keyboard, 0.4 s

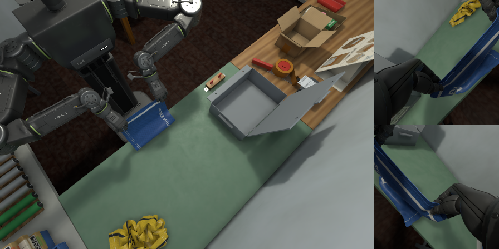R -291 759 281, -4 100 3, 79 5 -61, 0, tips 12 33 106, 18 44 106, 4 42 108, -11 38 103, -23 40 92. L -143 760 413, -2 100 4, -53 -5 84, 0, tips 12 -32 106, 16 -43 106, 3 -42 106, -11 -38 102, -23 -40 92. Base. Camera 951, 0 94 35, 100 1 0

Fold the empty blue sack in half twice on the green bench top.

R> a11 r88 w12 i8 j10 L> a12 r88 w12 i11 j7
